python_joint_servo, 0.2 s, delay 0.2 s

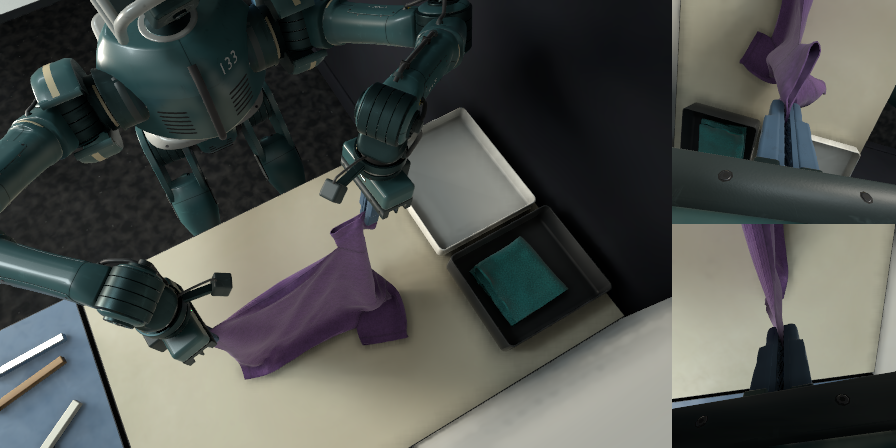R joints 122 36 -107 85 -65 84 -53, 520 -166 1053, 12 13 -98, 98 15 14, 3. L joints 115 33 -83 83 109 -102 -33, 488 135 1125, 11 -14 -98, -99 -4 -11, 3. Torso joints 317. Base. Camera 747 -44 1807, -36 17 -92, 47 88 -2
right.servo_j([2.126, 0.634, -1.871, 1.490, -1.132, 1.467, -0.929])
right.gripper.move(0.003)
left.servo_j([2.008, 0.571, -1.444, 1.453, 1.899, -1.784, -0.568])
left.gripper.move(0.003)
torso.move(0.317)
base.move(0.000, 0.000, 0.000)

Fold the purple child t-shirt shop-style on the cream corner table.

right.servo_j([2.143, 0.699, -1.879, 1.636, -1.172, 1.421, -0.852])
right.gripper.move(0.000)
left.servo_j([1.998, 0.608, -1.437, 1.540, 1.902, -1.769, -0.522])
left.gripper.move(0.000)
